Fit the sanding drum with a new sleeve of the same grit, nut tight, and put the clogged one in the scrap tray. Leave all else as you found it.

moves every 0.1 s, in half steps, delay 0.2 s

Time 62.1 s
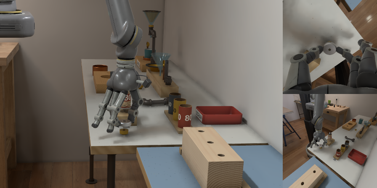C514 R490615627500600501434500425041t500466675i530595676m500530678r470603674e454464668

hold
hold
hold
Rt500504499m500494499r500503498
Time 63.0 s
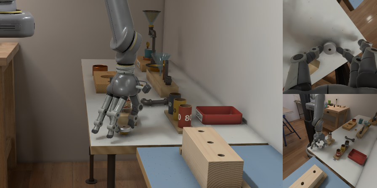C514 R490618626500600500434501425043t500465676i530595676m500532678r470602674e455466667

Ri500516492m500509500r500514491
Rt500494500i500522487
R500496500i500519488r500512491
R500480500i500514490r500510492
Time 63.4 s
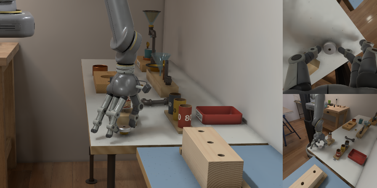C514 R490618626500600500434501425056t500459676i530602672m500539678r470608670e455466667

R500460500i500508493r500508493
R499436501496496496500
R497418503493490493500i500503497r500503497
R498404507490488490500i500503497
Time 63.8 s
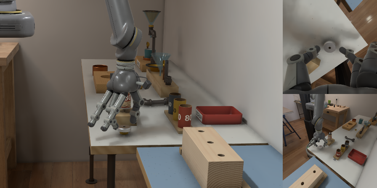C514 R490614626501600500434501425062t500456676i530622659m500541678r470622660e453463668

R497400514489486488500i500503497e438414527
R496404531488480484500i500503497e427414530
R494414549488478481500i500503497
R493434572487478480500i500506495
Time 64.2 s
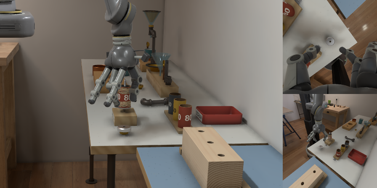C514 R490593628509599493441500419062t500456676i530619662m500542678r470624657e442445674

R494456590488478478500
R492480600491478478500i500505496
R492500597491480481500i500503497
R494526576494484484500
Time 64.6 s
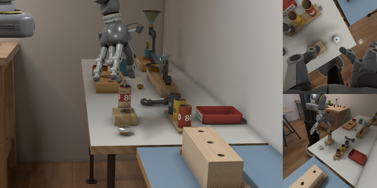C514 R489578643527595487456500410062t500456676i530622660m500542678r470625657e425429682

R497548555496486484500e516522441
R500556535498488486500e533536439
R502556520500492492500
R498554507
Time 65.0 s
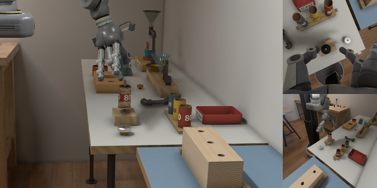C514 R487583660541590485468499405062t500456676i530624657m500542678r470625657e423429676

R500542500501500499500
R499526499
hold
R500502500
